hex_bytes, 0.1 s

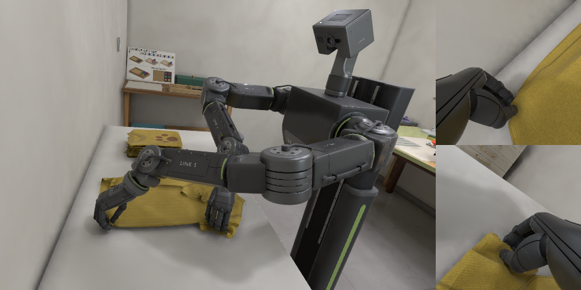R 82 456 569, 0 100 -2, -17 -2 -98, 0, tips 14 39 101, 19 50 106, 3 49 105, -11 44 103, -24 45 92. L -199 458 536, -2 100 -1, 97 2 24, 0, tips 14 -38 102, 17 -50 106, 2 -47 105, -11 -42 102, -23 -43 92. Base. Camera 472, 6 37 93, 99 -15 0

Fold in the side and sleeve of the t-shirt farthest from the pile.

7F67F07B27EA8077D9FFF8008008008008008008008008008008008008008008008098047D07F67DE801FFF800800800800800800800800800800800800800800800800800800
